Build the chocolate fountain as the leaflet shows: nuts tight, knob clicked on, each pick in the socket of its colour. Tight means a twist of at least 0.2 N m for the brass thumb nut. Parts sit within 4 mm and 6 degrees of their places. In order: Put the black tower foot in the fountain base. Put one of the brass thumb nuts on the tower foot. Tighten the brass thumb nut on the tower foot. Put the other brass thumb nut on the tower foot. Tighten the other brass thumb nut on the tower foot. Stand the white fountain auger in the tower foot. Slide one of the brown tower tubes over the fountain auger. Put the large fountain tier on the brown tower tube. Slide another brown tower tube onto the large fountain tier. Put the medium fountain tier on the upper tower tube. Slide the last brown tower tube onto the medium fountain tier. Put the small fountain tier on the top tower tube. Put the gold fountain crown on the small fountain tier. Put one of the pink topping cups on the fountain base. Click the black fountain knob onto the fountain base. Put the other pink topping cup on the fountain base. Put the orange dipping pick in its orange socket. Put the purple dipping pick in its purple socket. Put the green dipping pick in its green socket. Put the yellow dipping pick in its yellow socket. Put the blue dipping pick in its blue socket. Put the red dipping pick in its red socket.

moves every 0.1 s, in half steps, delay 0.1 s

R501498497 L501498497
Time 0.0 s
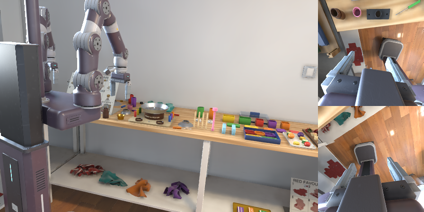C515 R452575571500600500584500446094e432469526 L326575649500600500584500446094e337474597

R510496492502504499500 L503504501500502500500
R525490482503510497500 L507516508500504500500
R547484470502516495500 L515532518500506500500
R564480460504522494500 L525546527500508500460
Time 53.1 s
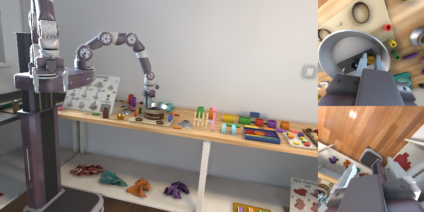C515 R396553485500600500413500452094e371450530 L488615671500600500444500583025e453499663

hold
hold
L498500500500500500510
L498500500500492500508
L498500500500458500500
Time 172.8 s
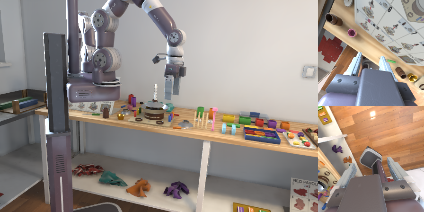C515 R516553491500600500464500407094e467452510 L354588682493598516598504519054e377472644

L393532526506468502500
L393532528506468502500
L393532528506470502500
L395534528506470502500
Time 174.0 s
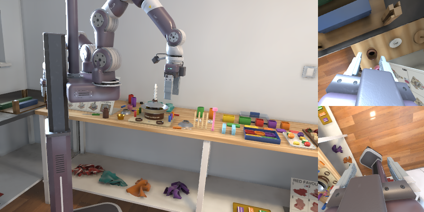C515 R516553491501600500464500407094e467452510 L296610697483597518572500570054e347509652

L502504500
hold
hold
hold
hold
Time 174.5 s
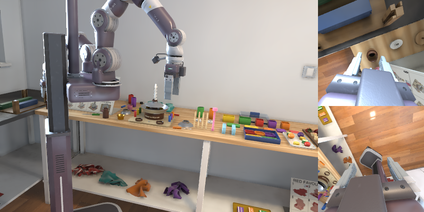C515 R516553491501600500464500407094e467452510 L296611697482597519572500570054e347511652

hold
L504498498
L506498498
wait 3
Re494510502 L504510504500498502500
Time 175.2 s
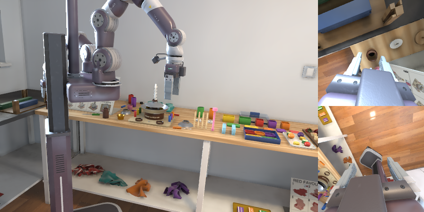C515 R516553491501600500464500407094e467452510 L297611697482597519572500570054e347511652

L506524508
L508536506
L504538504
L502534498
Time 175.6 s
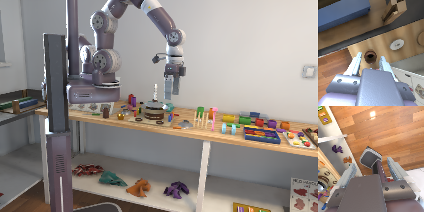C515 R516553491501600500464500407094e466453510 L298617699481597518571500570054e347515653

L502522498
L502510498
hold
hold
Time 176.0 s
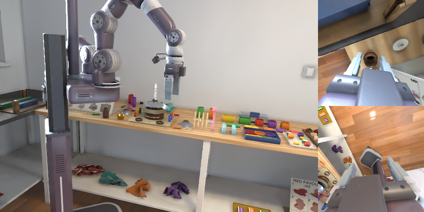C515 R516553491501600500464500407094e466453510 L298622699482597518571500570054e347520654

L502496498500500500477
hold
hold
hold
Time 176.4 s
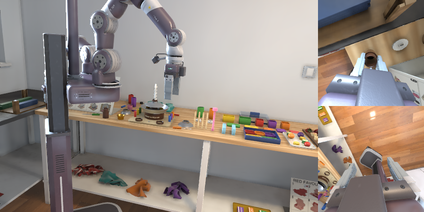C515 R516553491501600500464500407094e466453510 L298622699482597518571500570035e347520653

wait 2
L502486500
L502474500
L510460498500504500500
L522450497500508500500
L550442493500516500500
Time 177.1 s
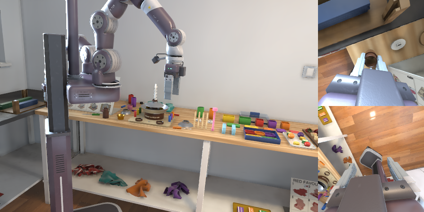C515 R516553491501600500464500407094e466453510 L298617699482596519572500569035e348516653

L576442490498522500500
L596444488498526498500
L604446488500528498500
L608450488500528498500
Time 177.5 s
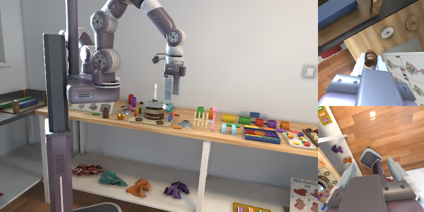C515 R516553491501600500464500407094e466453510 L312606697484596521581501559035e354499652

L606454486498528498500
L608456486498528498500
L608456486500528498500
L608458486500528498500
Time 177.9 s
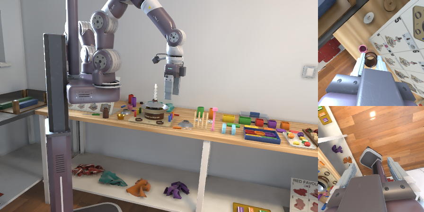C515 R516553491501600500464500407094e466453510 L334596694488596523591501542035e366485649

L610458487498528498500
L610460487498528498500
L610460485500528498500
L608460484500528498500
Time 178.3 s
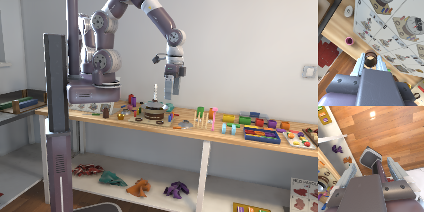C515 R516553491501600500464500407094e466453510 L356588691493597525597501523035e380474644

L610460485500528498500
L610462485498530498500
L610464487498530498500
L608464486500528498500
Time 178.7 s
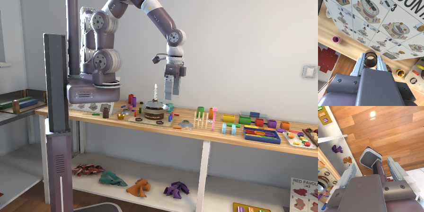C515 R516553491501600500464500407094e466453510 L376581688497596526600501506035e392466638

Re500502500 L608462484500528498500e547466475
L610462485500528498500
L610464487498528498500
L612466487498528498500
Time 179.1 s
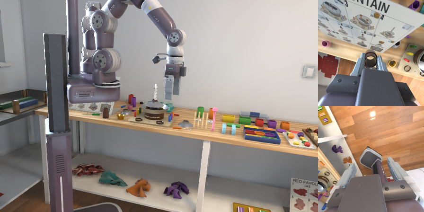C515 R517553491500600500464500407094e466454510 L398573685502597526599501486035e402458633

L612464485500528498500
L612464483500530498500
L612464485498530498500
L610466485498528498500
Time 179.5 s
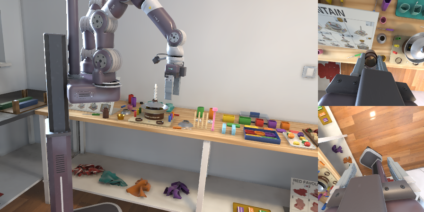C515 R517553491500600500464500407094e466454510 L421566682507597525594502467035e410454627

L610468485500528496500
L612468483500528496500
L612468483498528498500
L612470483498528498500
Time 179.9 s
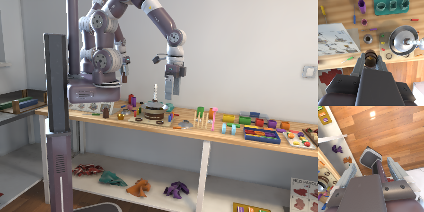C515 R517553491500600500464500407094e466454510 L446559678513597522584501446035e416453624

L612472485500528498500
L612472485500528498500
L612474483498528498500
L612476483498528498500
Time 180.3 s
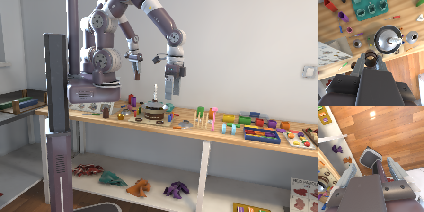C515 R517553491500600500464500407094e466454510 L470553674517597519572501431035e423453625

L610480485500528498500
L600488486500526498500
L584496488500522498500
L560508491500516496500
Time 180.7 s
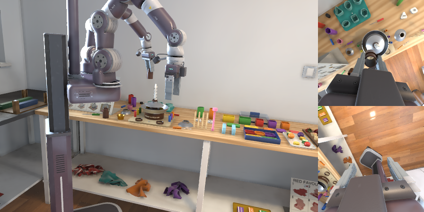C515 R517553491500600500464500407094e466454510 L492549671520597515558501418035e434456627

L538518495500510496500
L516520496500506498500
L504514498
hold
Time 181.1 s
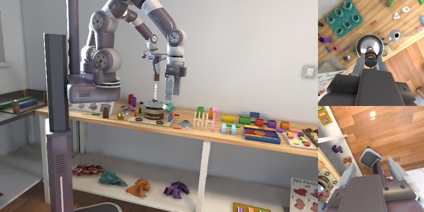C515 R517553491500600500464500407094e466454510 L501552669522597513550500414035e440460629

hold
hold
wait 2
L494500500
hold
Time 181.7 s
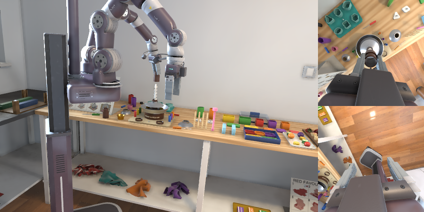C515 R517553491500600500464500407094e466454510 L501553669522597513550500414035e440460629

L494498500
hold
hold
L496504496
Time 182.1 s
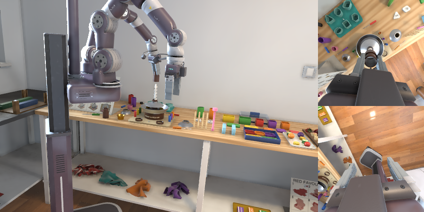C515 R517553491500600500464500407094e466454510 L501553669522597513550500414035e440460629

L496510494500500502500
L496520494
L496530496
L496536498
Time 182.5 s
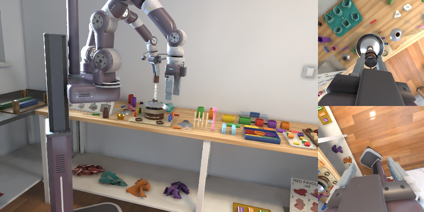C515 R517553491500600500464500407094e466454510 L500556669521597513550500414035e441461630

L498538500
L498550500
L498560500
L498566500
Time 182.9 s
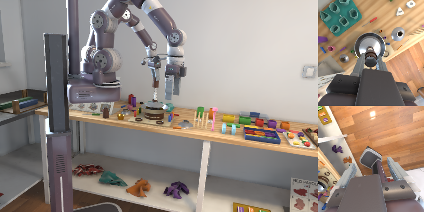C515 R517553491500600500464500407094e466454510 L500565668521597513550500414035e444465632

L498566498
L496566498
L496562498
L496546500
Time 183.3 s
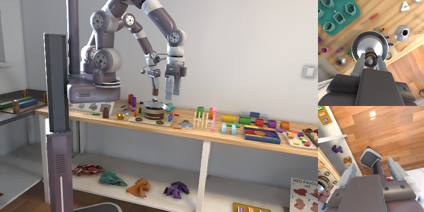C515 R517553491500600500464500407094e466454510 L501580668521597513550501414035e450472636

L498528500
L498518500
L498518498
hold
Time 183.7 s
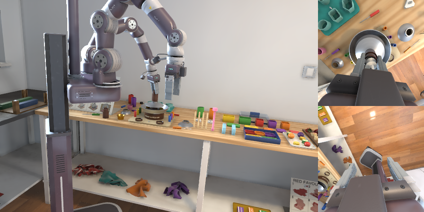C515 R517553491500600500464500407094e466454510 L501587669521597513550501414035e453477638

hold
L498500500
hold
L498500500500500500513
hold
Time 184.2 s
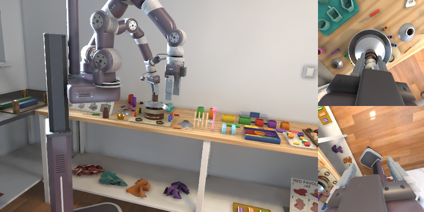C515 R517553490500600500464500407094e466454510 L501589668522597513550501414035e453478638

hold
hold
L498496500
hold
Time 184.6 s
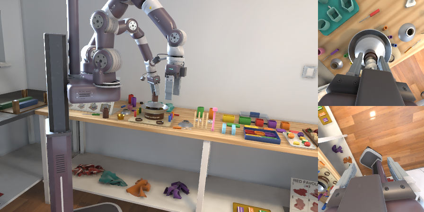C515 R517553491500600500464500407094e466454510 L501589668522597513550501414048e453478638

hold
hold
L498486500
L498472500
L498448500
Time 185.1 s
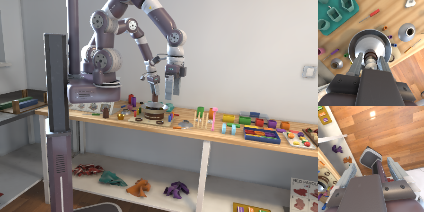C515 R517553491500600500464500407094e466454510 L501588669522597513550501414048e453478638

L500426500502500500516
L502404500506500498500
L506392498508500498500
L512386494510500498500
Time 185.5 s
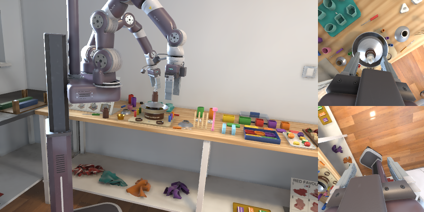C515 R517553491500600500464500407094e466454510 L501574669522596515550502414064e447469633

L518386492510500496500
L528396489508500494500
L538408483508500494500
L549432477506500496500
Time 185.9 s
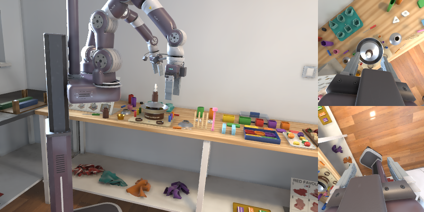C515 R517553490500600500464500407094e466454510 L504553667525595521550506414064e440459626

L557458473506500494500
L565490469506500494500
L571516466506500492500
L573544464506500490500
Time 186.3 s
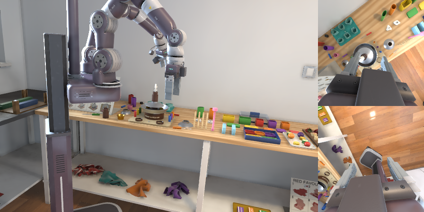C515 R517553490500600500464500407094e466454510 L517541661528592526551509414064e443459622

L571564466508500490500
L567580468508500488500
L563590469506502486500
L557594471506502486500
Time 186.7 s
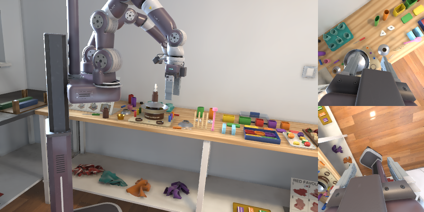C515 R517554490500600500464500407094e466454510 L532554654534589531552510415064e455468620

Re500502500 L551596473506502484500e552568491
L547600475504502484500
L545602477504504484500
L540602481504504484500
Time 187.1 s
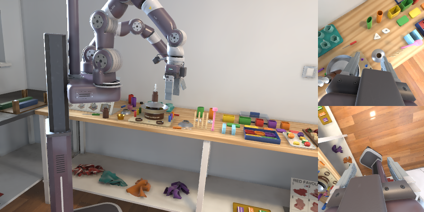C515 R517554490500600500464500407094e466454510 L544574649542584535552509415064e466483618

L536604483504504482500
L532606483502504482500
L528606483500504482500
L522598489500504484500
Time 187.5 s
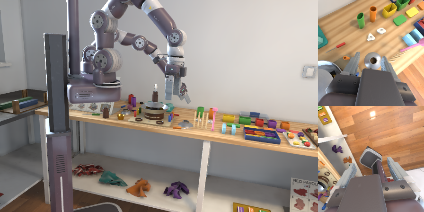C515 R517554490500600500464500407094e466454510 L553596645552578536551506414064e471506616

L514590492500504486500
L506572494500504488500
L502556496500504490500e488570498
Re502500498 L498536498
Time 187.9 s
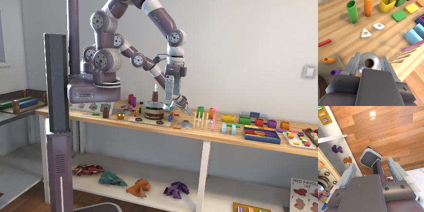C515 R517554490500600500464500407094e466454510 L557614643559572535550501413064e469529615

L496520500
L498506502500500498500
hold
hold
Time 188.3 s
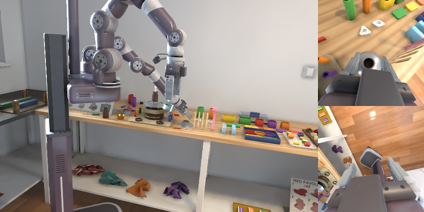C515 R517553490500600500464500407094e466454510 L557620642562571534549500413064e469535615

hold
L496508502
L494520502
L494526500e504520500
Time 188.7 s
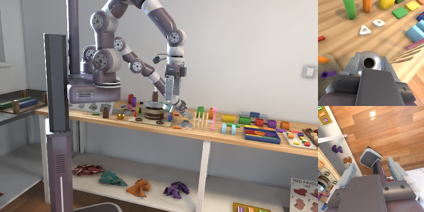C515 R517553490500600500464500407094e466454510 L557621642562571534549500413064e468536615

L496524500
L496520500
L496514502
hold
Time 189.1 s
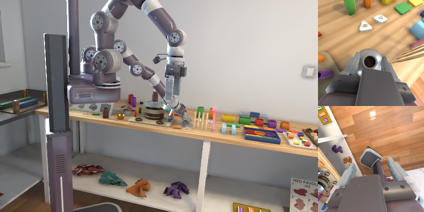C515 R517553490500600500464500407094e466454511 L557626642562571534549500413064e469540615

L498500500
hold
L498500500500500500473
hold
hold
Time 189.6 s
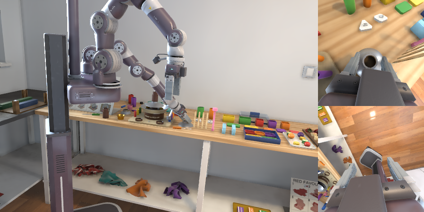C515 R517554490500600500464500407094e466454511 L557627642562571535549500413055e469541615

hold
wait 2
L498486502
L496472502
L496448502500498500500
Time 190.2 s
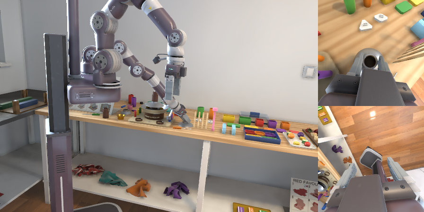C515 R517554490500600500464500407094e466454511 L557627642562571535549500413045e469541615

Re500502500 L494428504500496500500e504428500
Re500504500 L486408508500494500500e498408500
Re500504500 L476396511500492500500e488398500
L466392517500490500500
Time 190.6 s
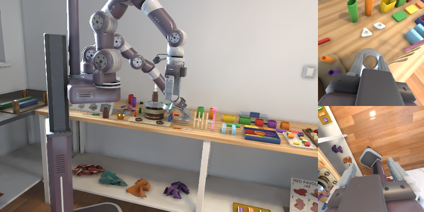C515 R517554490500600500464500407094e465454511 L555613643561571536551500414045e468527615

L460394521500490500500
L453398525500490500500
L449400527500490500500
L443404529500490500500
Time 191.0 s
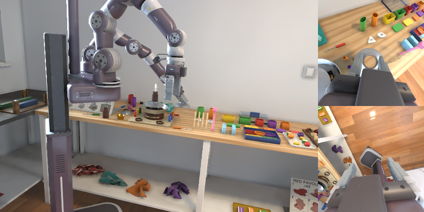C515 R517554490500600500464500407094e465455511 L549594646559570539555500417045e461506615

L439408531500490502500
L433412534500490502500
L429416536500492500500
L423424540500492500500
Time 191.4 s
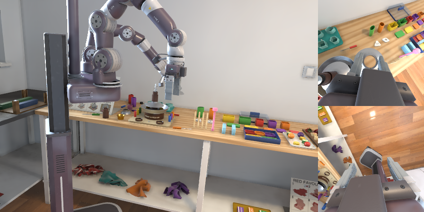C515 R517554490500600500464500407094e465455511 L537575652556571543561500420045e450489616

L417432542500490502500
L411440544500490502500
L407454544500490500500
L413472542500490500500
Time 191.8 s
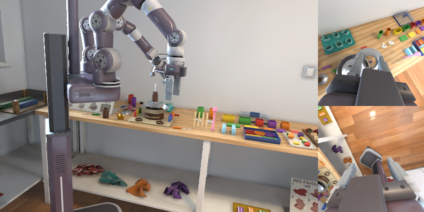C515 R517553490500600500464500407094e465455511 L521560660554571546565500424045e436475616

L423492536
Re504492498 L443508527500494502500
L464520517
L484520510
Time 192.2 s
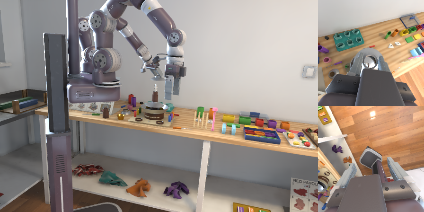C515 R516553490500600500464500407094e466454511 L503556669551571548569499428045e427471616

L494516502
hold
hold
L498498500
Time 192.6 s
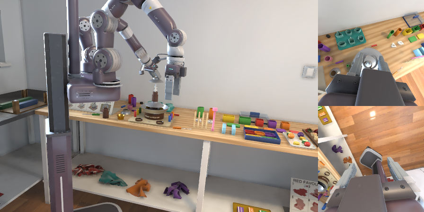C515 R517554491500600500464500407094e466454510 L501560670550571549570500428045e427472617

hold
L498500500
L498504498e504500502
L496510498502500498500e506502502
L496520498e508510504
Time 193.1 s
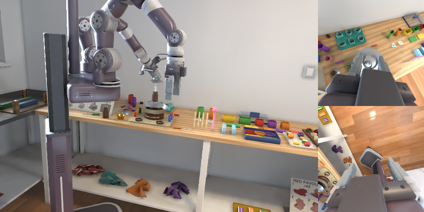C515 R517553490500600500464500407094e466454510 L501560670550571549570500429045e428472617

L498530498
L498536500
L498542500e514530506
Re500498500 L498552500e520532510
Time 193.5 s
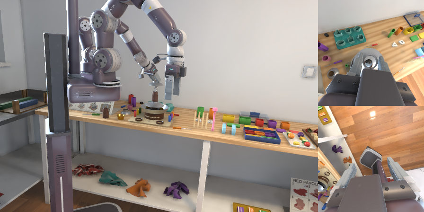C515 R517553490500600500464500407094e466454510 L501566669551570550570500429045e429476618

L500558500e526536515
L500548502
L500532500
L496514498
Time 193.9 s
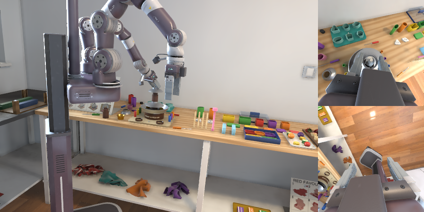C515 R517554491500600500464500407094e466454510 L502577670551570550570500429045e434483620

L496502498
hold
hold
hold
